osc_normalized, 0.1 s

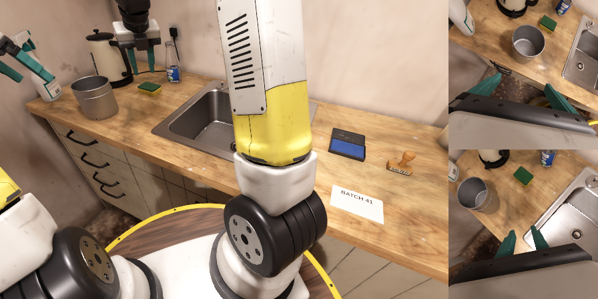R 667 5 1135, 36 9 -93, 16 -99 -3, 39. L 695 318 1139, 29 -31 -91, -53 -84 11, 110. Camera -56 -25 1408, 70 -23 -68, -32 -95 0

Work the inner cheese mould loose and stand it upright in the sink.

[0.101, 0.104, -0.035, 0.008, -0.051, 0.027, 0.29, 0.089, 0.033, -0.056, -0.032, -0.056, -0.087, -1.00]
